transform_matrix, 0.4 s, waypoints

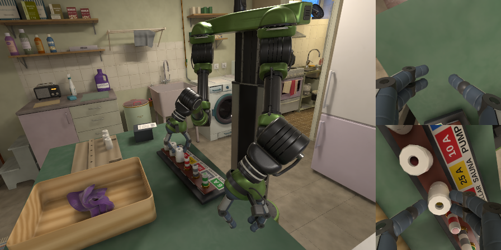R 483 35 100, 0 1 -100, -87 50 0, 33, tips 0 -25 145, 12 24 146, -12 24 146. L 598 471 113, 0 0 -100, 77 -63 0, 30, tips 0 24 145, 12 -23 147, -12 -23 147. Base. Camera 902 686 529, -55 -74 -38, -78 62 -7
right matrix: -0.495 -0.869 0.003 0.483 -0.869 0.495 0.012 0.035 -0.012 0.004 -1.000 0.100; gripper: 0.033; thumb: 0.000 -0.025 0.145; index: 0.012 0.024 0.146; middle: -0.012 0.024 0.146
left matrix: 0.634 0.773 0.000 0.598 0.773 -0.634 -0.001 0.471 -0.001 0.000 -1.000 0.113; gripper: 0.030; thumb: 0.000 0.024 0.145; index: 0.012 -0.023 0.147; middle: -0.012 -0.023 0.147
base: 0.000 0.000 0.000

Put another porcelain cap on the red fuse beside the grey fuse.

right matrix: -0.497 -0.868 0.000 0.491 -0.867 0.497 0.014 0.017 -0.012 0.007 -1.000 0.135; gripper: 0.041; thumb: 0.000 -0.029 0.145; index: 0.012 0.028 0.146; middle: -0.012 0.028 0.146
left matrix: 0.634 0.773 0.000 0.598 0.773 -0.634 0.000 0.471 0.000 -0.001 -1.000 0.113; thumb: 0.000 0.024 0.146
